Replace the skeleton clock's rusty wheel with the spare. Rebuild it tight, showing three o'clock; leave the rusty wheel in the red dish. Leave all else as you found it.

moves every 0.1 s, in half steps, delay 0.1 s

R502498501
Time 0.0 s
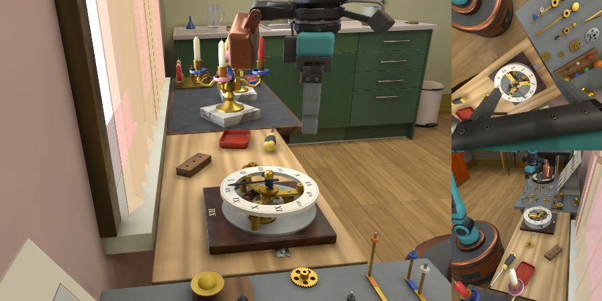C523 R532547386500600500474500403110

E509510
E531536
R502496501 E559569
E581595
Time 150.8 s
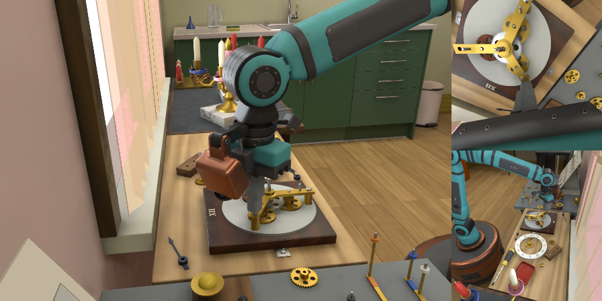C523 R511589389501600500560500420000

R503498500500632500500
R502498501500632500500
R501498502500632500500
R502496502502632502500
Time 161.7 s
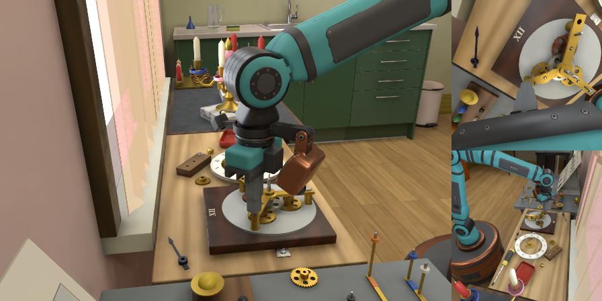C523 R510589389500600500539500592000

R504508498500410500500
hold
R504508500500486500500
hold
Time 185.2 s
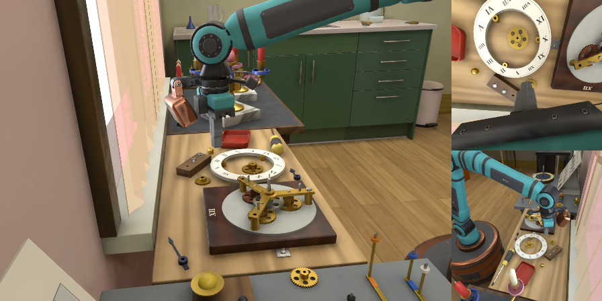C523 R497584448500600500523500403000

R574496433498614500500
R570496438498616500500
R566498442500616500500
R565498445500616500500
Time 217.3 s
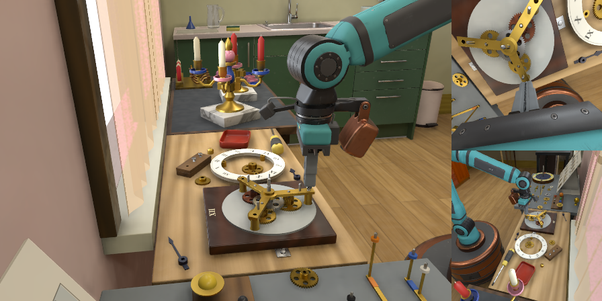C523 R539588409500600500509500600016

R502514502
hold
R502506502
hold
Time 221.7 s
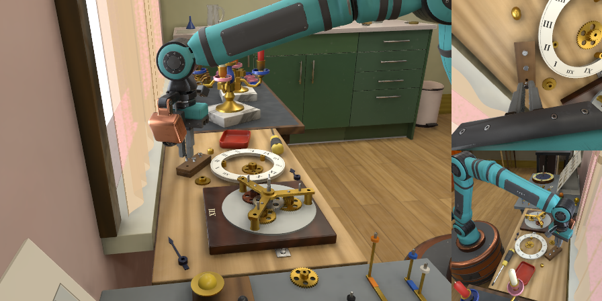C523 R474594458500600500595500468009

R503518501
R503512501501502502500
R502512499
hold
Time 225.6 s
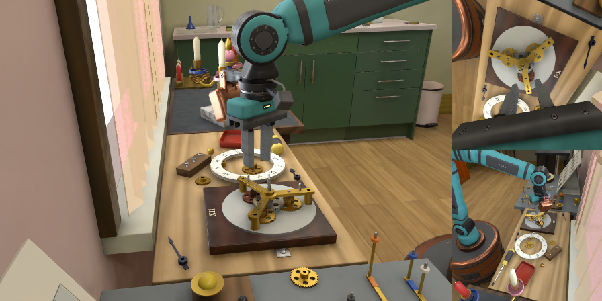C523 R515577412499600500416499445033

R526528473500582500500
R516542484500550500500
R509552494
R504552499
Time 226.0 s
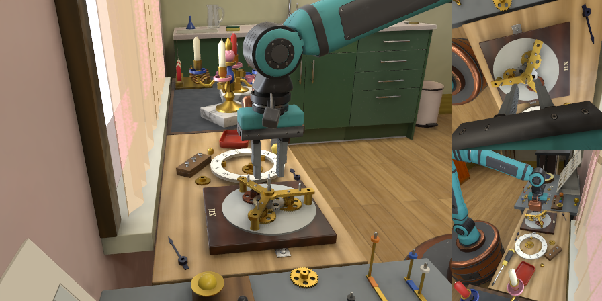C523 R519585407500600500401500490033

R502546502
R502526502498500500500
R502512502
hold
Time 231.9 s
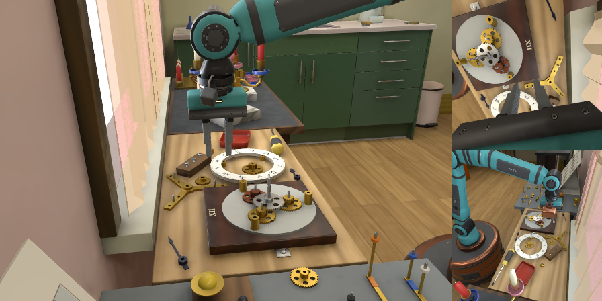C523 R499577420500600500401500490029

R601500436
R592502441
R571514455
R549526471
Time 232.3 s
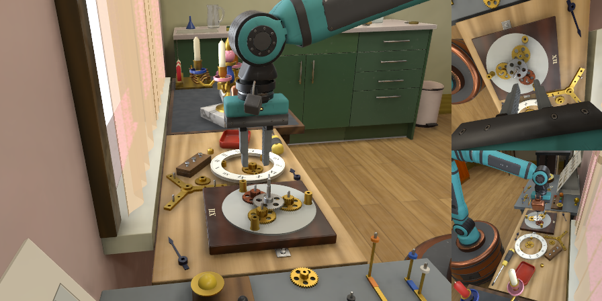C523 R514578410500600501401500490029

R528540485
R513550495
R504554498
R502556500
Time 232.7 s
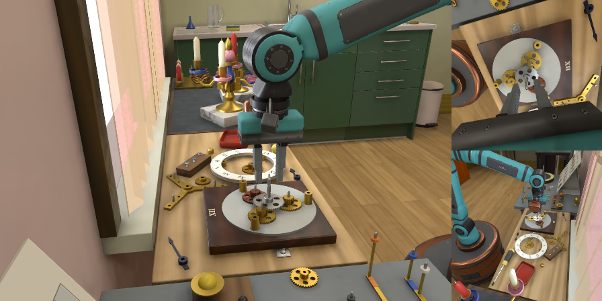C523 R519587407500600500401500490029

R502548500
R502538502
R502522502
hold
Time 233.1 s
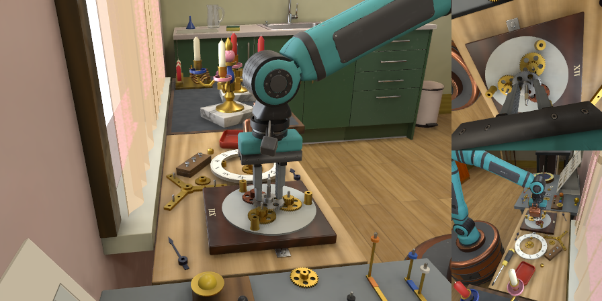C523 R519594407500600500401500490029

hold
hold
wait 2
R502498500500500500471
hold
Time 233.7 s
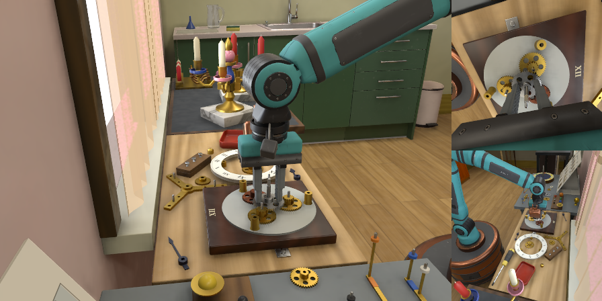C523 R519595407500600500401500490021

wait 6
R502498502
hold
hold
R502480502
R502460502
R502440502
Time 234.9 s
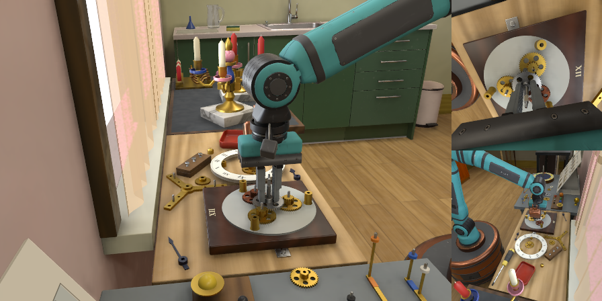C523 R519595407500600500401500490016

R502432502
R502432502
R498432500
R474444497
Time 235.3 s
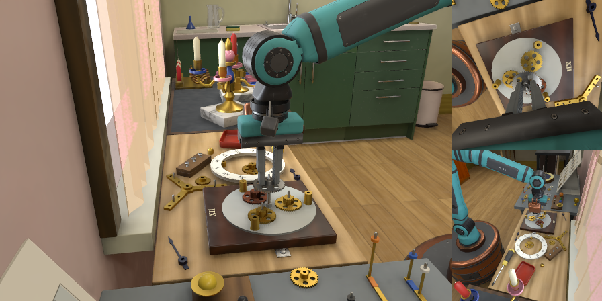C523 R519583408500600500401500490016

R442458494500500502500
R406478493
R382490490
R371498487
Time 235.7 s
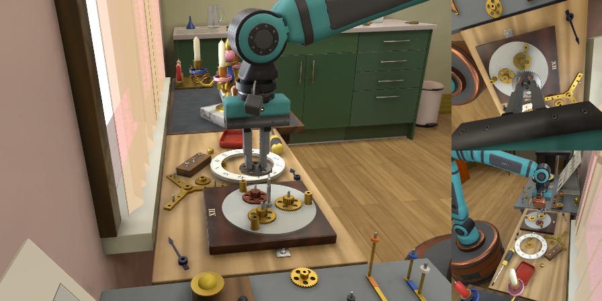C523 R507576406500600500401500490016

R371510487
R383536488
R402566492
R432588495
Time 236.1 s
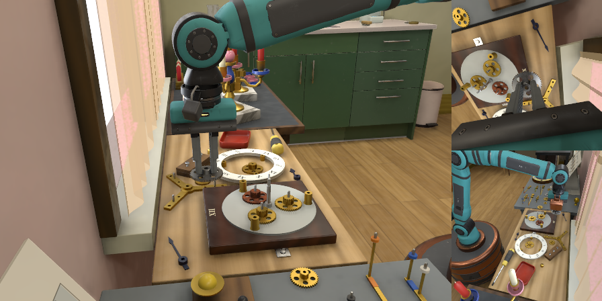C523 R485580404500600500401500490016

R460594498
R482586498
R494572499
R500552500
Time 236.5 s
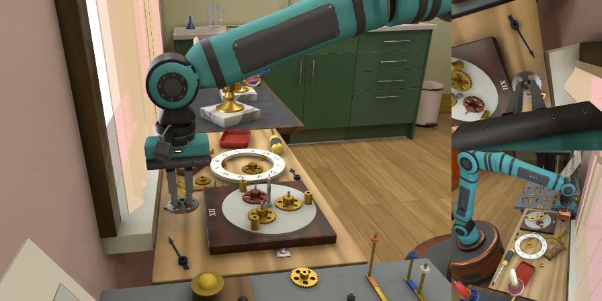C523 R477595403500600500401500490016

R502536502
R502518502
hold
hold
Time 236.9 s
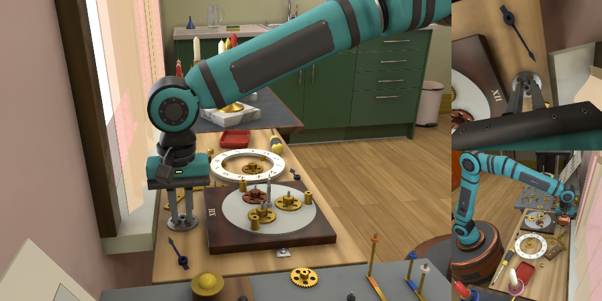C523 R477603403500600500401500490016

R502498500500500500513
hold
R502498500
hold
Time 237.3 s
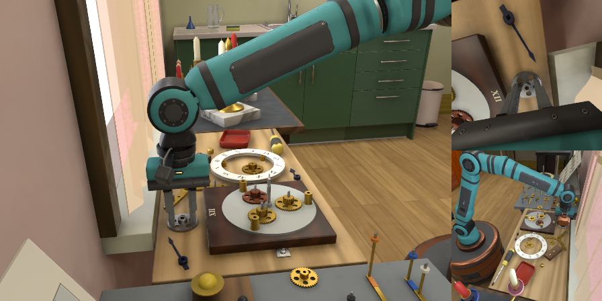C523 R477603403500600500401500490029

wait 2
R502486502
R502476502
R502464502
R504458500
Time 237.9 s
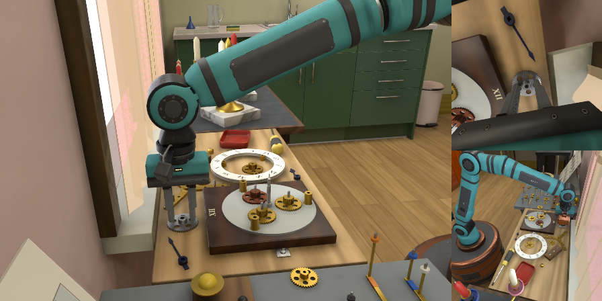C523 R477600403500600500401500490029

R504444500
R510428503
R525412509
R547406517
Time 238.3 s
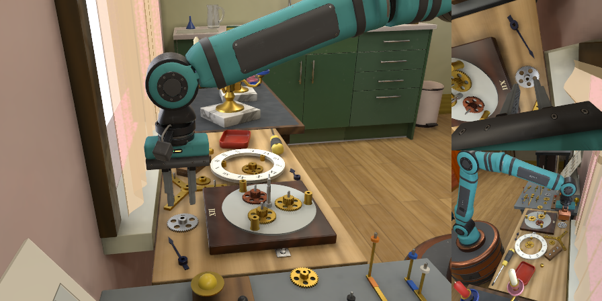C523 R477591403500600500401500490029

R574418526
R597440534
R613468539
R617486540
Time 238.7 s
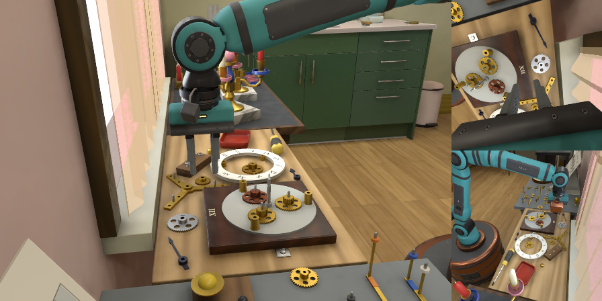C523 R493577409499600500401499490029

R611498539
R599506534
R572520525
R543534514
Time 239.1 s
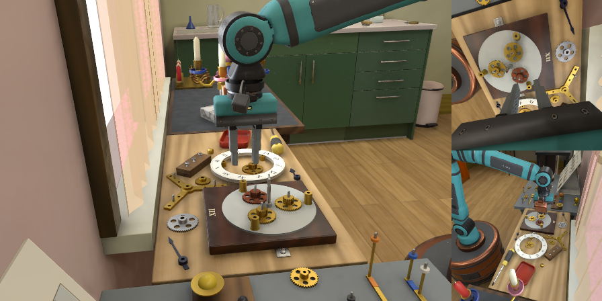C523 R511579415499600500401499490029

R517548508
R508554503
R504558500
R502556500
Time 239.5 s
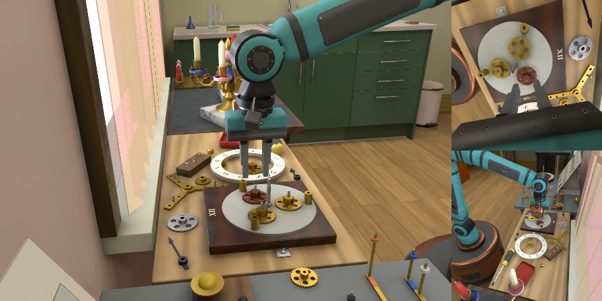C523 R513588416500600500401500490029

R502550500
R502540502
R502522500
R502508502
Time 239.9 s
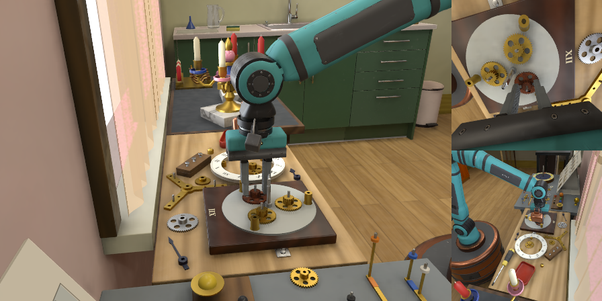C523 R513596416500600500401500490029

hold
hold
hold
R502496500500500500471
hold
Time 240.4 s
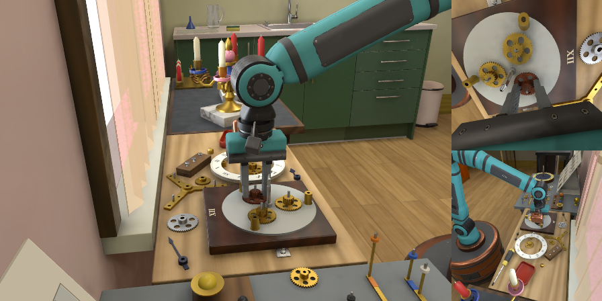C523 R513597416500600500401500490029

hold
hold
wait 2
R502482500
R502468500
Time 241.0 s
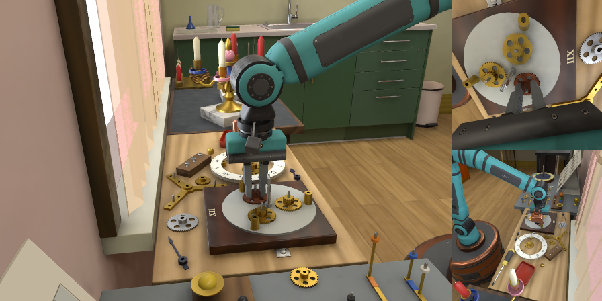C523 R513596416500600500401500490017

R502452500
R502446500
R502442500
R502442500
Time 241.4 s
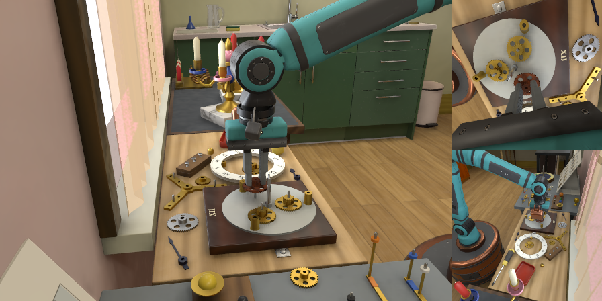C523 R513588416500600500401500490017

R502440502
R501442506
R501452530500506500500
R498464558500512500500
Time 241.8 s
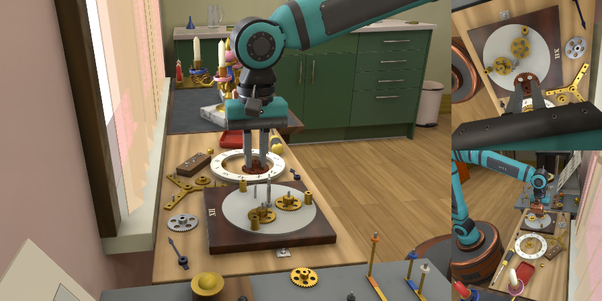C523 R513578417500600500400500491017

R495478592500520500500
R492488616500524500500
R491494628500526500500
R492496632500526500500
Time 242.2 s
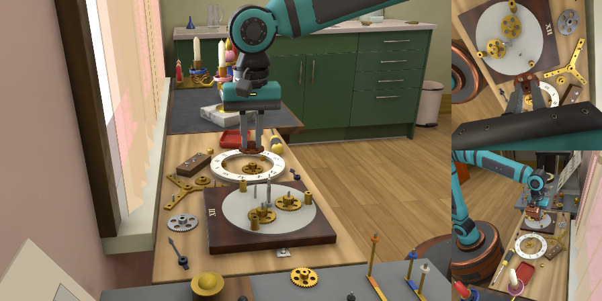C523 R512576435500600500400500504017

R492496632500528500500
R493496633502528500500
R493498632502528500500
R493498633502526502500
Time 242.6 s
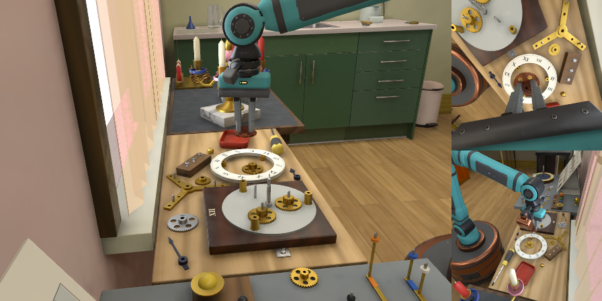C523 R510575456500600499402500519017

R492498633502526502500
R491498633502526499500
R492498632502526499500
R490504630500526500500
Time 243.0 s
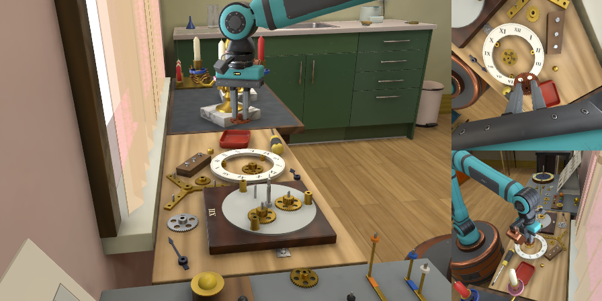C523 R508575483500600500407500537017

R492514621501526502500
R493528608500524500500
R495544580502522499500
R497554554502518499500
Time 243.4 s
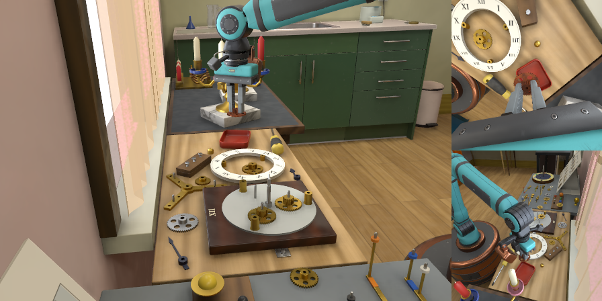C523 R507579501500600499413500549017

R499552526503512501500
R501542509501508502500
R501524502
hold
